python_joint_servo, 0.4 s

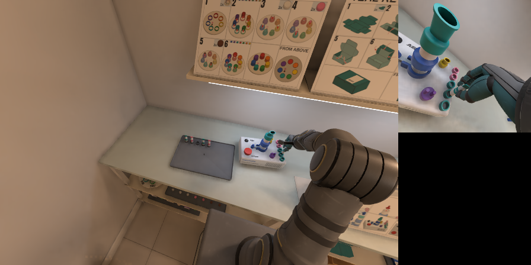R joints 8 26 -8 107 31 13 -34, 547 -108 133, -1 0 -100, 99 -16 0, 7, tips 13 29 104, 20 49 105, 5 48 106. Torso joints 584. Base. Head 17 49. Camera 15 182 734, 63 19 -75, 29 -96 0
arm.servo_j([0.139, 0.449, -0.146, 1.866, 0.542, 0.220, -0.585])
arm.gripper.move(0.007)
arm.move_thumb(0.013, 0.029, 0.104)
arm.move_index(0.020, 0.049, 0.105)
arm.move_middle(0.005, 0.048, 0.106)
torso.move(0.584)
base.move(0.000, 0.000, 0.000)
head.move(0.299, 0.849)

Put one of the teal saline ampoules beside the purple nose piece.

arm.servo_j([0.160, 0.454, -0.121, 1.871, 0.554, 0.204, -0.602])
arm.gripper.move(0.000)
arm.move_thumb(0.014, 0.037, 0.102)
arm.move_index(0.020, 0.046, 0.104)
arm.move_middle(0.005, 0.045, 0.104)
